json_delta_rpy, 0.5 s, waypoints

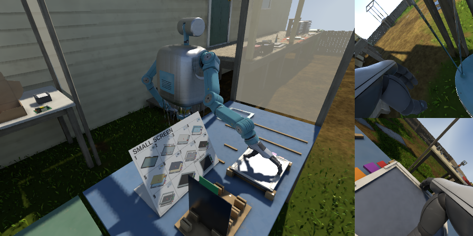R -184 -788 891, -1 -3 -100, 11 -99 3, 96, tips 14 -37 105, 21 130 107, 4 131 107. L 91 257 614, 0 0 -100, -98 21 0, 40, tips 15 -19 125, 21 -75 125, 4 -75 126. Base. Camera -891 -1034 1552, 54 68 -50, 77 -64 -4

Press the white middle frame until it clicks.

{"right": {"position": {"x": -0.5, "y": 1.8, "z": -4.9}, "rotation": {"roll": 0.8, "pitch": -0.2, "yaw": -0.1}, "thumb": {"thumb_x": 1.4, "thumb_y": 0.7, "thumb_z": 1.4}, "index": {"index_x": 0.2, "index_y": 0.2, "index_z": 0.1}, "middle": {"middle_x": -0.1, "middle_y": -0.5, "middle_z": 2.3}}, "left": {"position": {"x": -0.2, "y": -1.1, "z": 0.6}, "rotation": {"roll": 0.1, "pitch": 0.0, "yaw": 0.0}, "thumb": {"thumb_x": 0.2, "thumb_y": 0.2, "thumb_z": -0.8}, "index": {"index_x": 0.0, "index_y": 0.2, "index_z": -0.1}, "middle": {"middle_x": 0.0, "middle_y": -0.5, "middle_z": -0.5}}, "base": {"forward": 0.0, "left": -0.1, "turn_left": 0.0}}
